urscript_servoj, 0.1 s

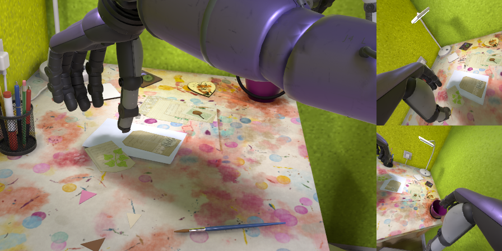R joints -11 4 -54 132 -40 -99 55, 378 -35 252, 2 7 -100, 97 -26 0, 168, tips 26 -18 216, 37 182 218, 7 183 219, -22 184 213, -49 181 180. L joints 7 36 -17 102 36 -59 1, 691 431 144, -1 1 -100, -95 33 1, 89, tips 27 -25 218, 37 -139 219, 7 -143 219, -22 -143 213, -48 -146 191. Torso joints 747. Camera 156 1092 591, 41 -77 -49, -86 -50 7
servoj([-0.1954, 0.0737, -0.9509, 2.3025, -0.7028, -1.7232, 0.9593]) # right
rq_move(0) # right
set_thumb([0.026, -0.018, 0.216]) # right
set_index([0.037, 0.182, 0.218]) # right
set_middle([0.007, 0.183, 0.219]) # right
set_ring([-0.022, 0.184, 0.213]) # right
set_little([-0.049, 0.181, 0.180]) # right
servoj([0.1186, 0.6370, -0.2925, 1.7717, 0.6238, -1.0254, 0.0258]) # left
rq_move(120) # left
set_thumb([0.027, -0.025, 0.218]) # left
set_index([0.037, -0.139, 0.219]) # left
set_middle([0.007, -0.143, 0.219]) # left
set_ring([-0.022, -0.143, 0.213]) # left
set_little([-0.048, -0.146, 0.191]) # left
set_torso([0.747])

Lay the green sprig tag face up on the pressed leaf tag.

servoj([-0.2252, 0.0693, -0.9632, 2.3228, -0.7483, -1.7514, 0.9784]) # right
servoj([0.1322, 0.5971, -0.3413, 1.6736, 0.6380, -0.9138, -0.0574]) # left
rq_move(119) # left
set_thumb([0.027, -0.021, 0.218]) # left
set_index([0.037, -0.142, 0.219]) # left
set_middle([0.007, -0.142, 0.219]) # left
